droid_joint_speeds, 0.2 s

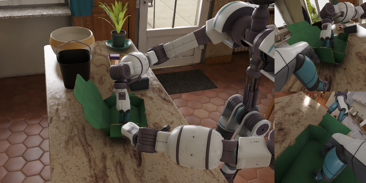R joints 54 34 -51 96 74 -71 -30, 647 -41 23, 0 0 -100, 25 97 0, 38, tips 23 18 154, 21 98 155, 9 55 93. L joints 75 53 -81 90 124 -49 -43, 658 162 67, -17 -33 -93, -45 87 -22, 46, tips 22 -12 153, 21 -102 154, 9 -54 93. Torso joints 569. Base. Camera 947 1042 938, -27 -79 -55, -95 30 3

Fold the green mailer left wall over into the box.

[0.01, 0.00, 0.00, 0.02, -0.01, -0.01, 0.01, 0.80, 0.000, 0.000, 0.000, 0.000, 0.000, 0.000, 0.000, 0.000, 0.000, 0.04, 0.06, -0.13, 0.03, -0.14, 0.13, 0.35, 0.55, 0.000, 0.034, 0.000, -0.001, -0.039, 0.000, 0.000, 0.000, 0.000, -0.003, 0.000, 0.000, 0.00]
